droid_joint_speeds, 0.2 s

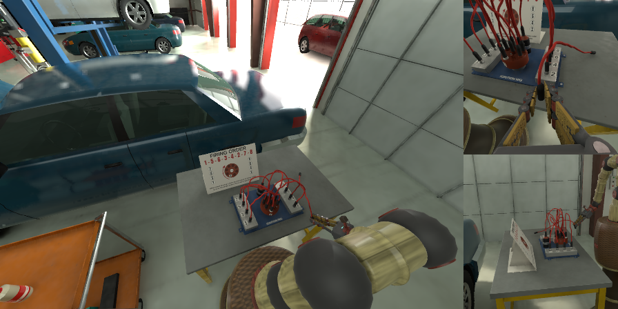R joints 91 2 82 70 58 62 28, 231 -398 129, 75 21 -63, 27 -96 0, 17. Torso joints 388. Base. Camera 48 160 1014, 67 -22 -71, -32 -95 0

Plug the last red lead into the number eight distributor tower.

[0.12, 0.24, 0.14, 0.01, -0.01, 0.55, -0.55, 1.00, 0.000, 0.000, 0.000, 0.00]
